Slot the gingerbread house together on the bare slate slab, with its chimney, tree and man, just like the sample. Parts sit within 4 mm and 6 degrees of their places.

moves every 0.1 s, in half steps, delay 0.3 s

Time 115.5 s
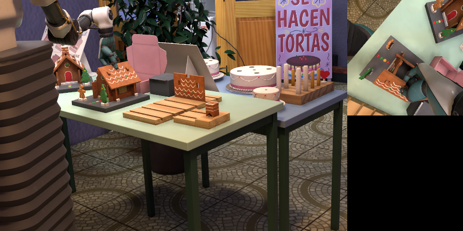C515 R432590768549574453449568553002t514536624i522553625m503554625r491540559l479538554e397541707

Rt500491500i500512500r500500504l500500503
Rt500496500i500508500m500508500
Ri500502500r499500504l500501503
hold
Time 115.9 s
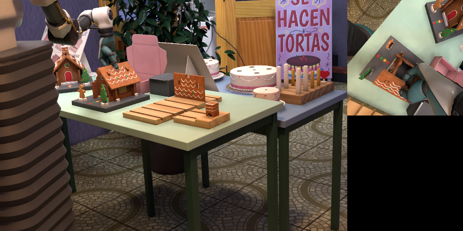C515 R432590768549574453449568553015t515530624i523560626m506560625r491540559l479539554e397541707

Rm500499500l500500502
Rr500500502
hold
hold
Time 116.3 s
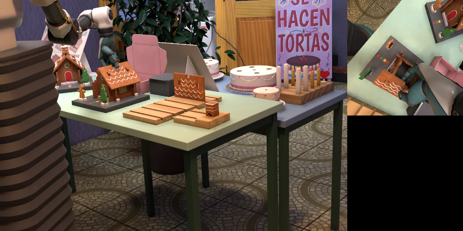C515 R432590768549574453449568553027t515526624i523568626m506568625r490540564l478539558e397541707

R482476512t500497500i500503500m500503500
R470450524
R470424528502502500500
R488416516504506502500
R520434496508516508500
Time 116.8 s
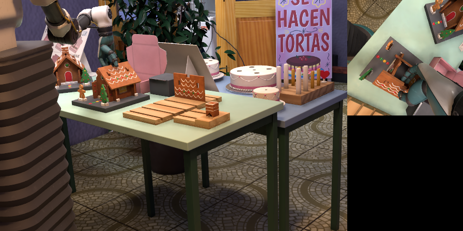C515 R430587770549574453449568553029t515525624i523569626m507569625r490540566l478539559e397540707

R552464475514526512500
R571486463516532514500
R571492461516532514500
R569494463516532514500
